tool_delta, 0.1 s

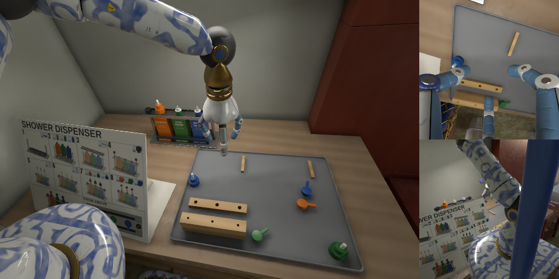R 1 373 395, -1 100 1, 90 1 -44, 65, tips 0 -41 147, 35 20 147, -35 20 147. Base. Camera 538, -6 68 73, 100 9 0

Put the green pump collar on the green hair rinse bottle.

R480562513499500483501t500500500i500499500m500500500 B500500500
